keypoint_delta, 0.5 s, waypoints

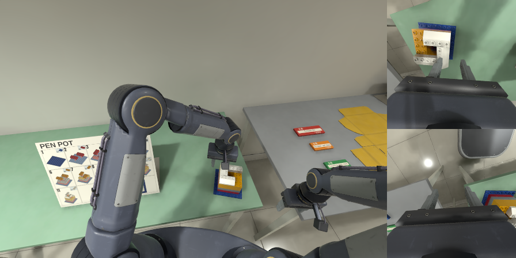R 353 645 192, 0 100 0, -100 0 6, 66. L 112 630 363, 0 100 0, -99 0 17, 44. Base. Camera 759, 0 74 67, 100 0 0

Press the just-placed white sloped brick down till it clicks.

R500500501500499499500500499 L491523499499501499499501499 B500500500
